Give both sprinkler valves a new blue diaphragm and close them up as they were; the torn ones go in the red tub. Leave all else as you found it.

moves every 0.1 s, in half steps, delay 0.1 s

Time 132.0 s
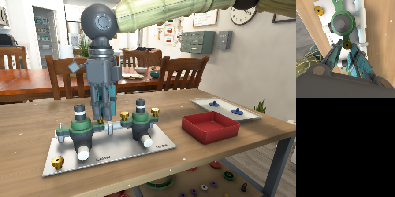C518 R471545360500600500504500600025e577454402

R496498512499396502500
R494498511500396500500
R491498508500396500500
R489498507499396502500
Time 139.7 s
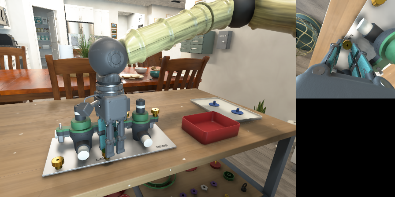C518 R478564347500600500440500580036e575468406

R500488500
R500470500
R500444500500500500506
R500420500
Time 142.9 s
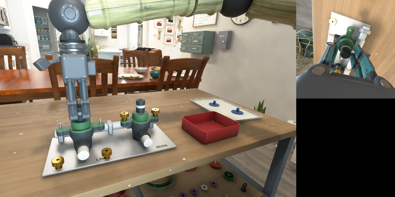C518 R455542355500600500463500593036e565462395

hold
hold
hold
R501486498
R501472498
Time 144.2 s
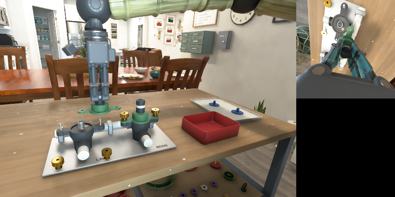C518 R466535371500600500463500593025e577457404

R560522585
R562522586500500500500
R560522587
R559520586
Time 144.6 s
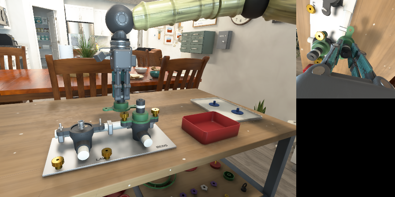C518 R479540390500600500463500593025e592459415

R560522585
R560524585
R557532579
R548540567
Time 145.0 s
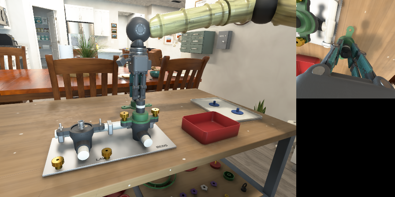C518 R492546408500600500463500593025e607462423

R530552542
R515558520
R503552505
R500538500
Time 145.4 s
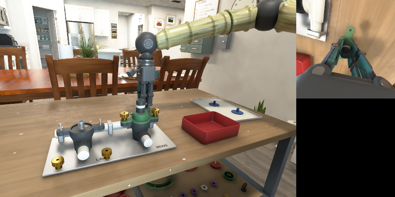C518 R498557417500600500463500593025e613468427

R498520499
hold
R498500499
hold
R501500498500500500517
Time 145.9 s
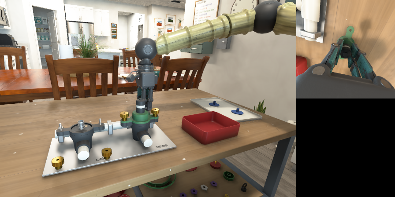C518 R498561417500600500463500593025e613470428

hold
hold
hold
R500496500
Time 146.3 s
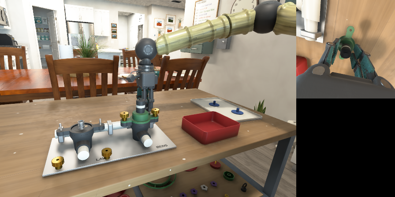C518 R498561416500600500463500593042e613470428

R500484500
R498468499
R498456499
R495452493500500500488
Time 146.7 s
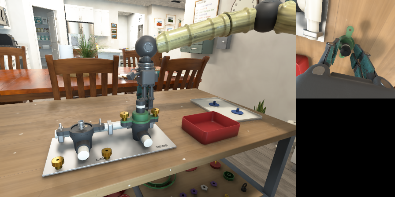C518 R498558416500600500463500593042e613468427

R482454475
R465458451
R451468430
R446478420
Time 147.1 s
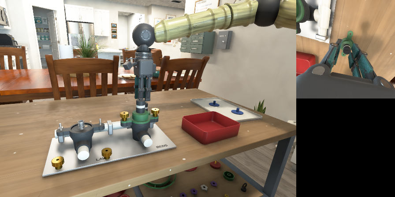C518 R494548411500600500463500593030e610463425

R443484418e437496470
R441484417
R440486415
R440486415
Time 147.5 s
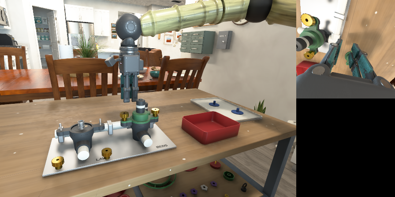C518 R482544394500600500463500593030e597461418

R443486415
R441484417
R441486417
R441486417
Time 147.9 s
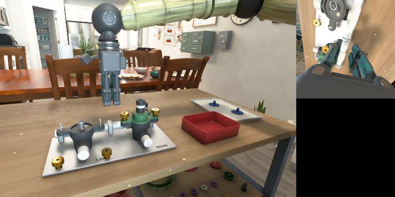C518 R469541376500600500463500593030e582460408

R446490420
R453494428
R466504450
R480514471
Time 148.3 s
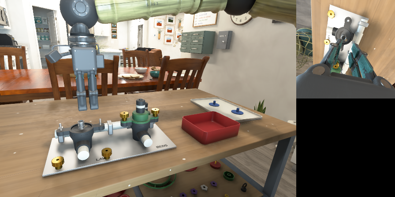C518 R458538359500600500463500593030e569460397

R490524490
R497528497
R500518500
hold
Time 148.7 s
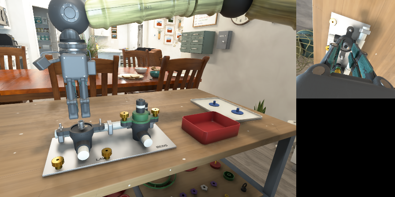C518 R455543355500600500463500593030e565462395

hold
hold
hold
R502516501
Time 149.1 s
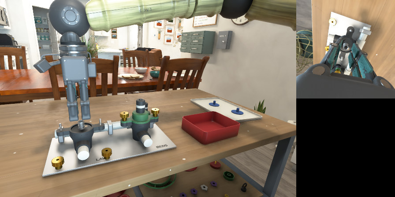C518 R455544355500600500463500593030e565463395

R502530501
R500534500
R501526498
R501514498
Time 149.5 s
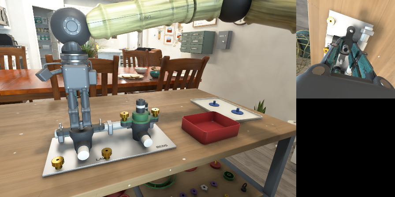C518 R455549355500600500463500593030e565465395

hold
hold
R500498500500500500481
hold
hold
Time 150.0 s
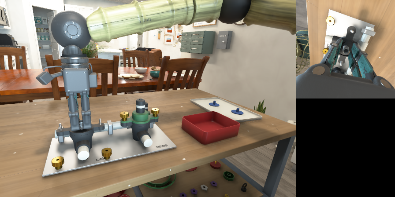C518 R455550355500600500463500593027e565466396

hold
hold
hold
R500486500
R501470498
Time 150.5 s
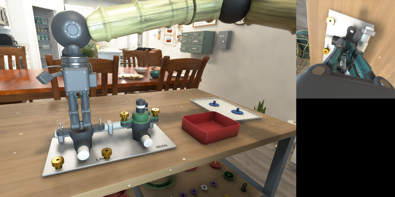C518 R455550355500600500463500593014e565466396

R508464499500502500500
R518470497500504500500
R545484492500508500500
R574498488500514500500
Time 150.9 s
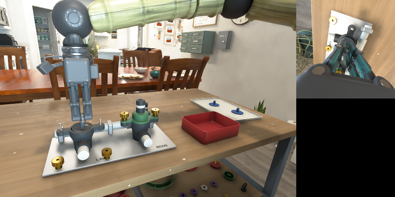C518 R457544355500600500464500593014e567462396

R599514485500518497500
R608532484500518497500
R594542486498518499500
R581552486498516499500
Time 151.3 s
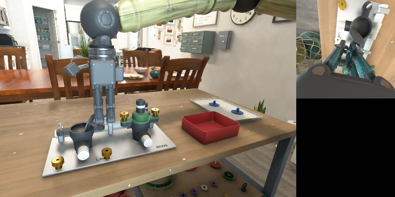C518 R475546352499600501475499597014e578456404

R552568490
R523578498500504497500
R504568498
R501546498
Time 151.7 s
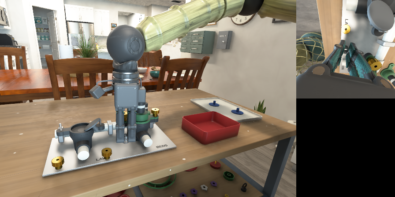C518 R487560350499600500483500599014e582459408

R501522498
hold
hold
hold
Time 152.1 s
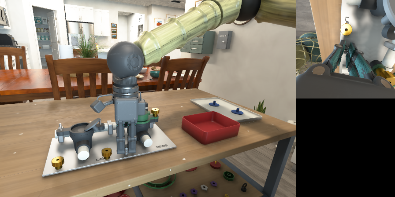C518 R487566350500600500483500599014e581462408

R502498501500500500516
hold
R500500500
hold
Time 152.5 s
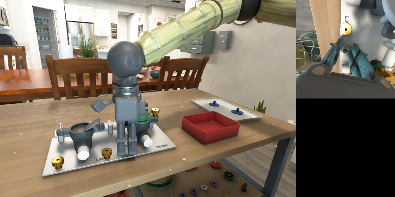C518 R487566350500600500483500599030e581462408

R500490500
R500472500
R494450501500500500496
R487430500500498500500
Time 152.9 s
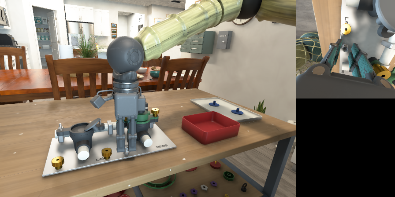C518 R487562350500600500483500599030e582461408

R468422502500494500500
R441428506500490500500
R415442506500486500500
R403458509500484500500
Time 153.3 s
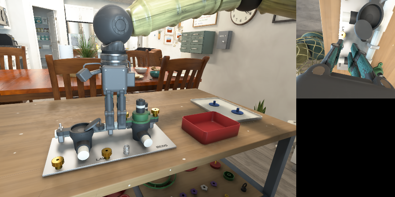C518 R478546351500600500478500598026e581455405

R401470508500482500500
R404478510500484500500
R420486507502486501500
R445500504502490501500
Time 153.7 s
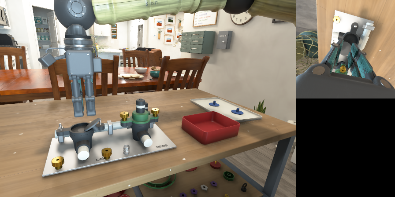C518 R457539353501600499466501594026e568459396

R470516502
R490528502
R499526502
hold
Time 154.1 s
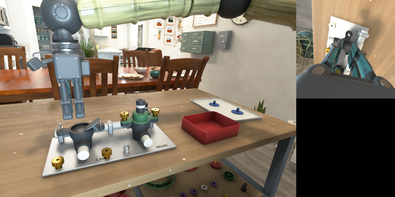C518 R451543354501600500463500593026e562463392

hold
hold
hold
hold
R498516499
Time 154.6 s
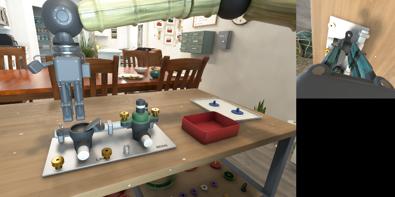C518 R451544354500600500463500593026e562464392

R498532499
R500536500
R502526501
R501514498
